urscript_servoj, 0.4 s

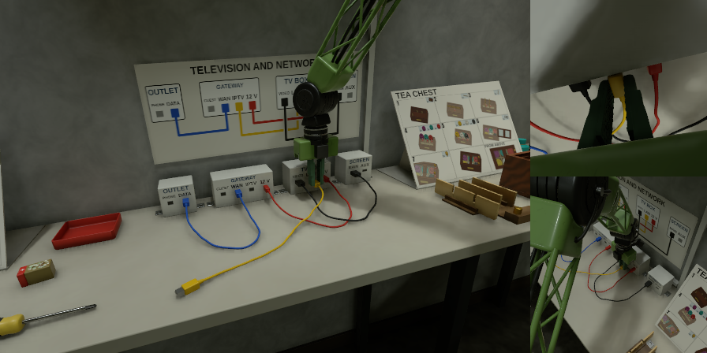R joints 10 46 98 0 36 29, 882 -149 34, 0 0 -100, -64 -77 0, 15. Torso joints 597. Base. Camera 549 554 361, 55 -76 -35, -82 -57 -6
servoj([0.1800, 0.8051, 1.7112, 0.0017, 0.6295, 0.5145])
rq_move(219)
set_torso([0.597])
set_base([0.000, 0.000, 0.0000])

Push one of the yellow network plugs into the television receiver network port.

servoj([0.1862, 0.8148, 1.6856, 0.0020, 0.6459, 0.5085])
rq_move(255)
set_base([0.000, 0.000, -0.0005])
